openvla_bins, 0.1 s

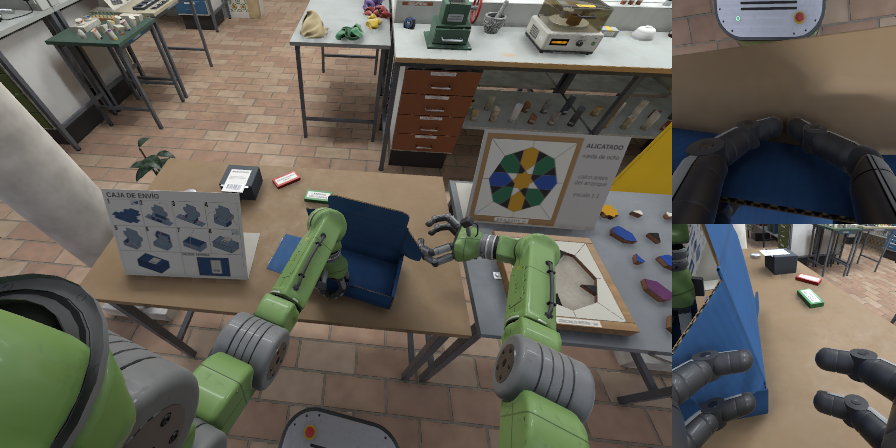R 237 34 794, -77 -13 62, 50 -73 47, 43, tips 18 -29 131, 18 30 131, -18 30 131, -18 -30 131. L -12 189 845, 4 74 67, -97 -13 20, 2, tips 18 9 147, 18 -9 147, -18 -10 146, -18 9 146. Base. Camera 801, 0 -62 -78

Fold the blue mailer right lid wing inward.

119 129 127 127 119 125 90 128 128 128 128 128 128 128 128 128 128 128 128 128 128 128 128 128 128 5 128 128 128 128 128 128 128 128 128 128 128 128 128 128 128
